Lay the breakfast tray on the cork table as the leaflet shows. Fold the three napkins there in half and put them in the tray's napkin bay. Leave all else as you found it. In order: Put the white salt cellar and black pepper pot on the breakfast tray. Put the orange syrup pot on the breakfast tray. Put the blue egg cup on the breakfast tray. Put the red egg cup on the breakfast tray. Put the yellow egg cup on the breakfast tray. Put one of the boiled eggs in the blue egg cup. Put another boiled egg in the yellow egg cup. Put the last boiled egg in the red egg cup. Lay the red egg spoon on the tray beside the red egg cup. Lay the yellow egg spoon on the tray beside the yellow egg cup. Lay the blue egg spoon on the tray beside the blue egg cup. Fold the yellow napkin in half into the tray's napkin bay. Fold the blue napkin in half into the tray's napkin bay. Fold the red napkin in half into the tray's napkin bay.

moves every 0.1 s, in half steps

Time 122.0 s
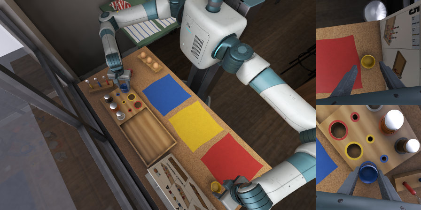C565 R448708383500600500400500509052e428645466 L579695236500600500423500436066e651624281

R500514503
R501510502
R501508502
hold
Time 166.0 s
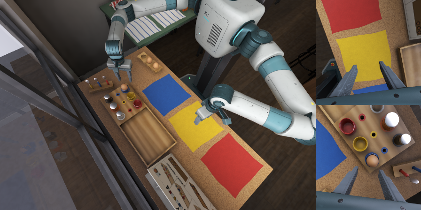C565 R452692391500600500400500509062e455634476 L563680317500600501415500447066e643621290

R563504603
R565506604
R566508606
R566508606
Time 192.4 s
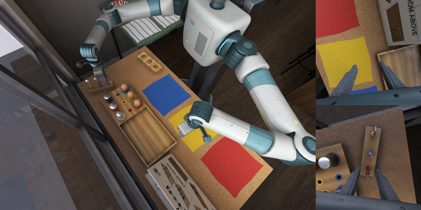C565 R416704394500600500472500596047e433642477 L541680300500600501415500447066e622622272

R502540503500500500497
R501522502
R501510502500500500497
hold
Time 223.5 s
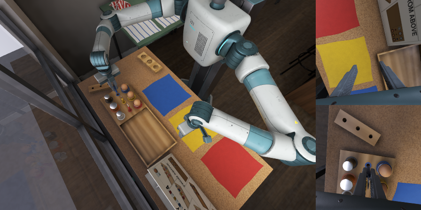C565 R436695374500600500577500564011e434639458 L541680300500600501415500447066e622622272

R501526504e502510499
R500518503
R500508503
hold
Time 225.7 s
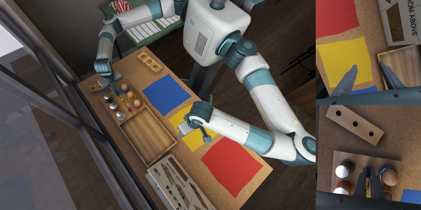C565 R436708374500600499577500564011e435645459 L542680300500600501415500447066e622622272

R501500502
hold
hold
R501500502500500500515
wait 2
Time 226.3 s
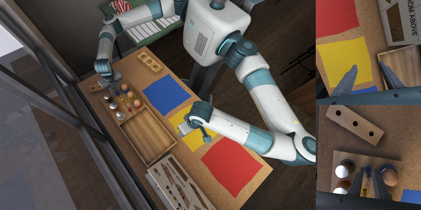C565 R436708373500600500577500564026e435645459 L542680300500600501415500447066e622622272

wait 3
R500494503
R500490503
R500484503
R501476504
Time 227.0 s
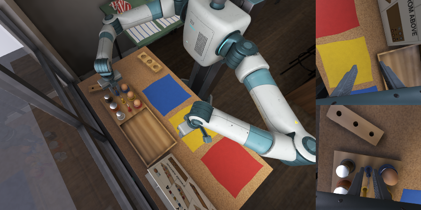C565 R436707373500600500577500564026e435644459 L542680300500600501415500447066e622622272

R501468504
R502458503
R501450502
R501440502
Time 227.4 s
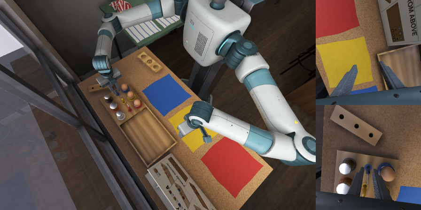C565 R436701374500600499577500564026e435641459 L542680300500600501415500447066e622622272

R500432503e495458494
R501424504
R504414509
R510414513500498500500
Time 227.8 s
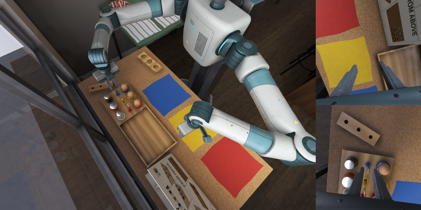C565 R436689374500600500577500564026e434634458 L542680300500600501415500447066e622622272

R515432516500488500500
R517456519500476500500e495464514
R519478521500466500500e495464516
R518490524500462500500e495468519
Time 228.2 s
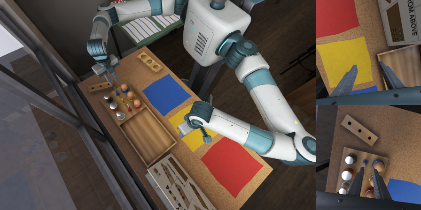C565 R438680376500600499571501570026e433628460 L542680300500600501415500447066e622621272

R521494524500458500500 Le494500499
R523496527500458500500
R526494528500456500500
R529498531500456500500
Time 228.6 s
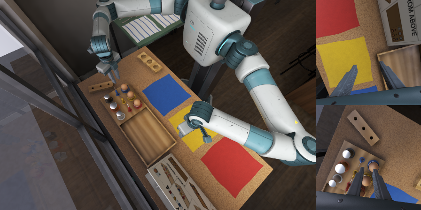C565 R442679380499600499550501587026e432625464 L541680300500600501415500447066e622621272

R529498531502456499500
R526496531502458499500
R527496529502456499500
R529496531500456500500
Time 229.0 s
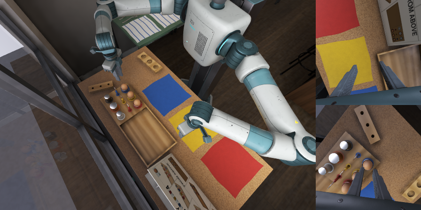C565 R446679385500600499527501596026e432625468 L542680300500600501415500447066e622621272

R529496531500456500500
R527496532500458500500
R526496531500458500500
R526496531502458499500
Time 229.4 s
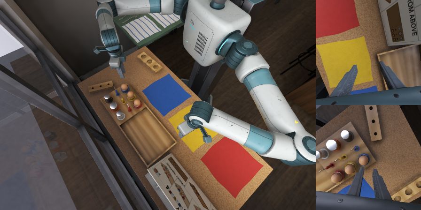C565 R450679389500600499505501600026e432625471 L542680300500600501415500447066e622621272

R527496529502456499500
R527496529502456499500
R529496531500456500500
R527496532500458500500
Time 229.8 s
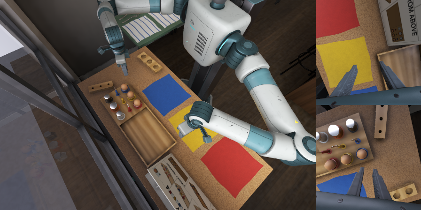C565 R455678394500600500476500597026e431626474 L542680300500600501415500447066e622621272

R527496532500458500500
R526496531500458500500
R527496529500456500500
R526496528500458500500e499484516
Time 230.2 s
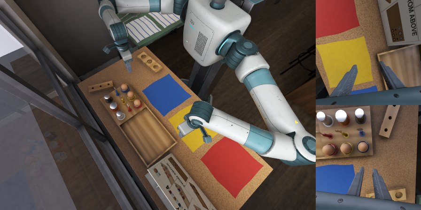C565 R460678399500600499453501588026e431626478 L542680300500600501415500447066e622621272

R526496528500460500500e501470517
R523496527502464499500e501470514
R522498526502466499500
R520498523500468500500
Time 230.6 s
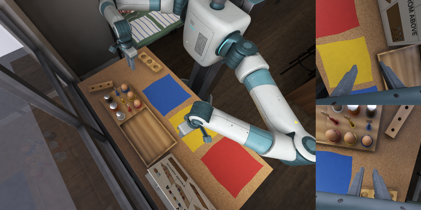C565 R464677403500600500435500576026e431622481 L542680300499600501415500447066e622622272

R517498519500472500500
R516496518500476500500
R515498516500480500500
R511498514500482500500
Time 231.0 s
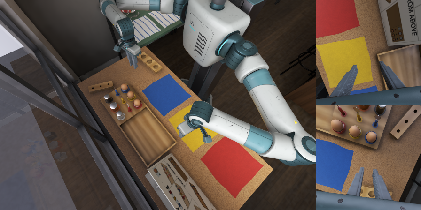C565 R466677406500600500424500565026e431622482 L541680300500600501415500447066e622622272

R510498513500484500500
R507498510500488500500
R506498508500492500500
hold
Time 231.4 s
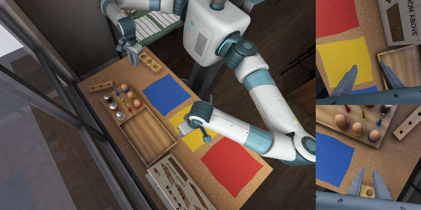C565 R468677407500600499419500559026e431622483 L542680300500600501415500447066e622622272

hold
R502498503500498500500
hold
hold
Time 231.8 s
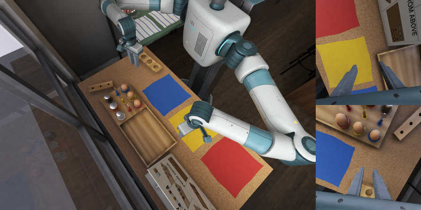C565 R468677407500600500418500558026e431622483 L542680300500600501415500447066e622622272

hold
B499503501
B496510503
B492521506
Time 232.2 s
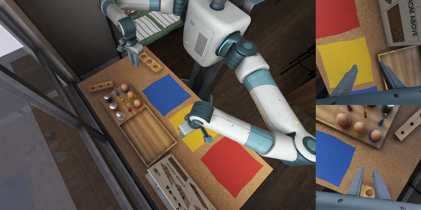C565 R469677406500600499418500557026e433622481 L543680299500600500415500447066e624622271

B488533510
B484543513
B481551515
B478557517
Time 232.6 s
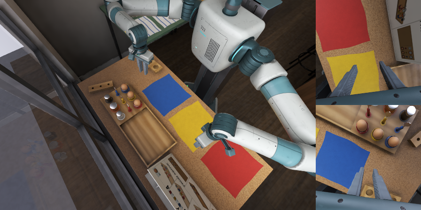C565 R485677390500600499416500554026e446622464 L563680286500600500417500444066e645622262

B477560519
B477561519
B477560519
B478558518
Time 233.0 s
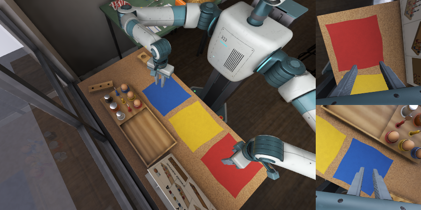C565 R510677368500600500413500550026e467622440 L594680268499600501421500439066e676622248

B480552516
B483545514
B486536511
B490526508
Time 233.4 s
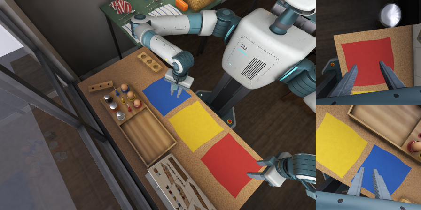C565 R531677352499600500411500546026e484622422 L618680256499600501423500436066e701622239

B495515505
hold
hold
R498500504
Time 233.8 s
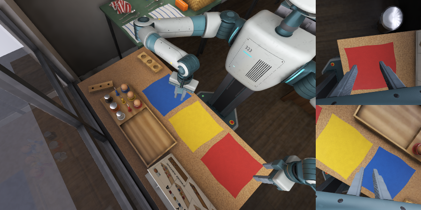C565 R534677349500600500411500545026e487622419 L622680254499600501424500435066e705622238

hold
hold
hold
hold
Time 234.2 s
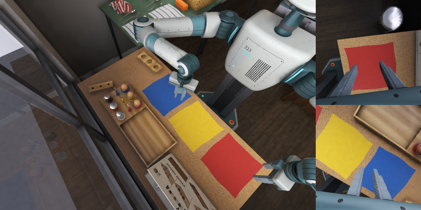C565 R534677349500600500411500545026e487622418 L623680254499600501424500435066e706622238

hold
R500500503500498500524 L496498505500500500484
R502502503500496500500 L494500509
R506506501500492500500 L489504516
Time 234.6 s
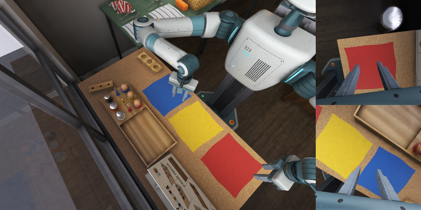C565 R534677349500600500410500544050e487622418 L622680254499600501424500435050e705622238

R508510501500486500500 L483508523500502500500
R510514500500480500500 L474510532
R512518499500476500500 L466514538
R516522498500470500500 L456518548500502500500
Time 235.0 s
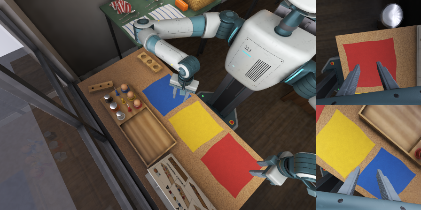C565 R535679349500600500406500535050e487624417 L618682258500600501423500436050e700623236

R518526497500466500500 L450522556500504500500
R520530497500462500500 L445524562
R522532496500460500500 L443526567498504501500
R522534496500458500500 L439526569498504501500e399506487
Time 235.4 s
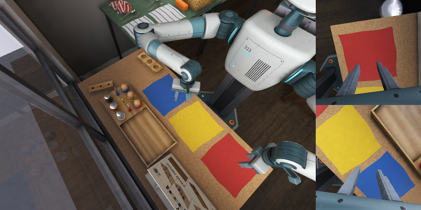C565 R539684348500600500401500515050e487627414 L609686268500600501422500437050e687625233

R522534496500456500500 L439528569500506500500
R522534496500456500500 L439528569500506500500
R522534496499456498500 L438528570
R521532494499456498500 L439528569500504500500
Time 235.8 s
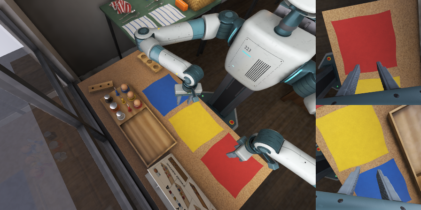C565 R542690347500600500401500490050e488631411 L599692279500600500420500440050e669626232

R520532497500458500500 L439526569500504500500
R518530497498458501500 L439526569
R516528498498458501500 L439528569501504502500
R513528497500456500500 L441532568501506502500
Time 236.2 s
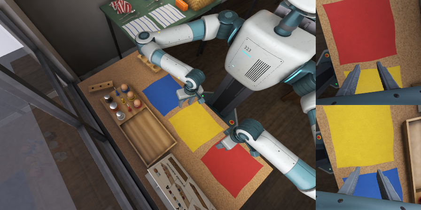C565 R545696346500600500406500465050e489635409 L589696290501600500419500441050e652630234

R514530499500458500500 L443538564498506501500e405528524
R516540498500464500500 L453550556e418534525
R518552497500474500500 L460558546e436534521
R518564497 L473562533501502502500e461542518
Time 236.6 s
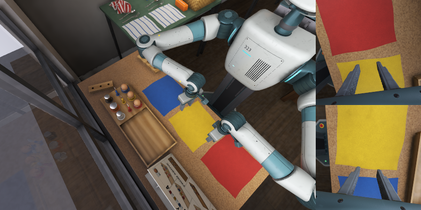C565 R547702345500600500416500446050e490639407 L580704300501600499418500443050e637635238

R513568497 L483558521
R509562498 L493550510
R506552501 L499542506
R503536500 L500530503
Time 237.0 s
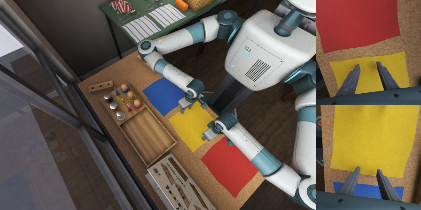C565 R549713345500600500417500444050e491647406 L578714302500600500417500444050e634642240

R503522500 L500520503
hold
R501504502
hold
